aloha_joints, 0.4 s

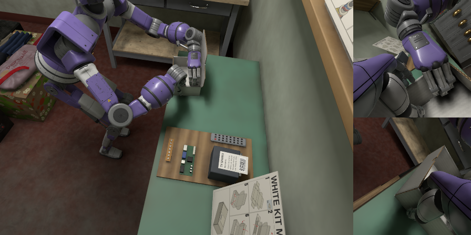R joints 79 32 -54 103 71 -76 -59, 495 -39 781, 31 -5 -95, -29 95 -15, 6, tips 14 45 123, 21 66 124, 4 65 125, -12 63 121. L joints 69 27 -33 95 82 -66 -48, 537 16 835, 13 -35 -93, -15 92 -37, 52, tips 15 -13 124, 21 -80 126, 4 -80 125, -13 -81 121. Torso joints 341. Base. Camera 572 -832 1674, -6 58 -81, 98 18 5
[1.207, 0.477, -0.573, 1.665, 1.431, -1.160, -0.831, 0.54, 0.015, -0.013, 0.124, 0.021, -0.080, 0.126, 0.004, -0.080, 0.125, -0.013, -0.081, 0.121, 1.386, 0.566, -0.951, 1.795, 1.242, -1.324, -1.027, 0.06, 0.014, 0.045, 0.123, 0.021, 0.066, 0.124, 0.004, 0.065, 0.125, -0.012, 0.063, 0.121, 0.341, 0.000, 0.000, 0.000]

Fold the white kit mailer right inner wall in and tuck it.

[1.196, 0.471, -0.579, 1.657, 1.424, -1.148, -0.843, 0.54, 0.015, -0.014, 0.124, 0.021, -0.080, 0.126, 0.004, -0.080, 0.125, -0.012, -0.080, 0.122, 1.384, 0.563, -0.956, 1.789, 1.237, -1.321, -1.032, 0.00, 0.015, 0.054, 0.119, 0.021, 0.062, 0.123, 0.004, 0.064, 0.124, -0.012, 0.063, 0.121, 0.341, 0.000, 0.000, 0.000]
